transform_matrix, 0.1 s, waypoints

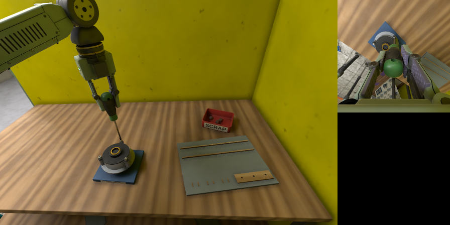R 694 169 252, 0 0 -100, 84 -54 0, 31. Base. Camera 359 -165 511, 75 30 -58, 33 -94 -6
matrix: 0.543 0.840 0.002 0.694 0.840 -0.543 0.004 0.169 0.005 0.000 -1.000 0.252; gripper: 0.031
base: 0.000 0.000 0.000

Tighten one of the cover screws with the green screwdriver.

matrix: -0.147 0.989 0.004 0.695 0.989 0.147 -0.004 0.167 -0.004 0.004 -1.000 0.252; gripper: 0.022
